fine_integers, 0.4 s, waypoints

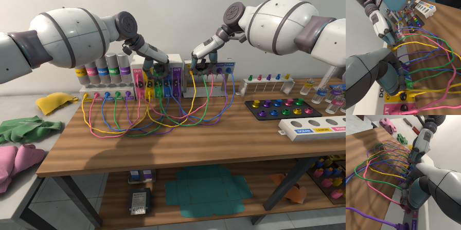R 946 -197 941, 12 -3 -99, 5 100 -2, 0, tips 23 48 134, 28 67 136, 8 55 84. L 935 7 929, 17 2 -98, -22 98 -2, 0, tips 22 -47 135, 28 -65 135, 8 -54 89. Base. Head -5 38. Camera 260 -7 1247, 78 -6 -62, -8 -100 0
94642,-19666,94059,794,30175,-374,0,2321,4835,13430,2819,6711,13647,846,5460,8422,93460,683,92907,-3326,29469,32,0,2236,-4706,13484,2775,-6509,13540,847,-5410,8868,0,0,0,-805,6661

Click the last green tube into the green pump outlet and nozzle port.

95137,-19726,94021,840,30138,-349,0,2676,6734,12235,3071,5009,12546,847,5462,8266,93990,752,92827,-2935,29574,151,0,2462,-5431,13101,2878,-6038,13351,836,-5434,8844,-7,0,0,-791,6661
